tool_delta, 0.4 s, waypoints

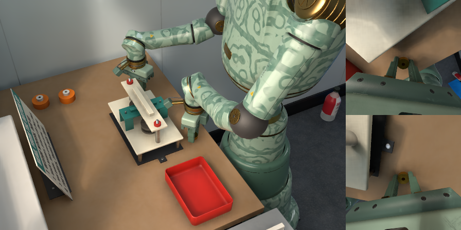R -125 1047 1225, 0 100 0, -83 0 55, 27. L 68 1046 995, 0 100 0, 38 0 93, 27. Base. Camera 1059, 0 69 72, 100 0 0

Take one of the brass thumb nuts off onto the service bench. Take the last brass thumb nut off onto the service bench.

R500500502500501500517 L500500502499500500511 B500500500
